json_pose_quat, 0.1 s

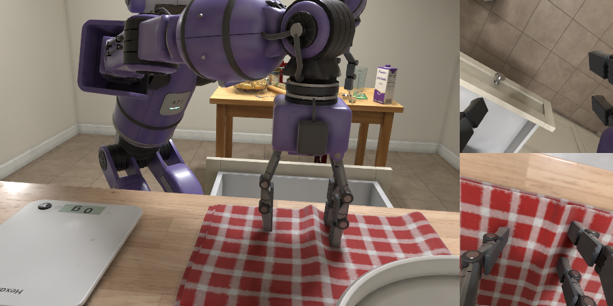R 808 -251 932, 0 0 -100, 71 71 0, 74. L 483 197 1016, 0 0 -100, 0 100 0, 128. Camera 1119 -637 1191, -73 60 -33, 63 77 3
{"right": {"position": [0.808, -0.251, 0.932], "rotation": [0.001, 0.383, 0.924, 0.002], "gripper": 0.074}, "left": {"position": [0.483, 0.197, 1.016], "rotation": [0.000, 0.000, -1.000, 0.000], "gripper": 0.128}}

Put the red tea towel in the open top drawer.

{"right": {"position": [0.807, -0.250, 0.927], "rotation": [0.000, 0.381, 0.925, -0.002], "gripper": 0.067}}
